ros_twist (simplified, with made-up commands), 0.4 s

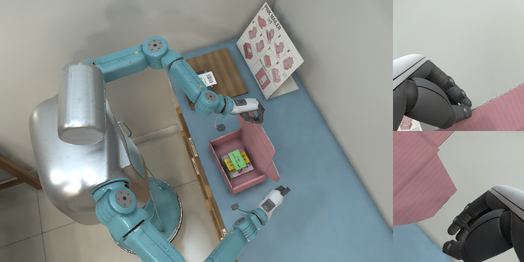R 587 -354 144, 66 19 -72, 69 20 69, 10, tips 15 34 124, 21 59 126, 4 59 125. L 598 -110 308, 40 -34 -85, -90 0 -43, 0, tips 15 -42 124, 21 -51 125, 4 -49 125. Base. Camera 207 -544 1354, 14 42 -90, 92 -40 -4

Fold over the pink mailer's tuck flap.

right_twist: {linear: {x: 0.000, y: 0.000, z: 0.000}, angular: {x: 0.00, y: 0.00, z: 0.00}}
right_gripper: {position: 0.010}
right_thumb: {thumb_x: 0.000, thumb_y: 0.000, thumb_z: 0.000}
right_index: {index_x: 0.000, index_y: 0.000, index_z: 0.000}
right_middle: {middle_x: 0.000, middle_y: 0.000, middle_z: 0.000}
left_twist: {linear: {x: -0.092, y: 0.000, z: -0.007}, angular: {x: -0.01, y: -0.04, z: 0.00}}
left_gripper: {position: 0.000}
left_thumb: {thumb_x: 0.000, thumb_y: 0.000, thumb_z: 0.000}
left_index: {index_x: 0.000, index_y: 0.000, index_z: 0.000}
left_middle: {middle_x: 0.000, middle_y: 0.000, middle_z: 0.000}
cmd_vel: {linear: {x: 0.000, y: 0.000}, angular: {z: 0.000}}
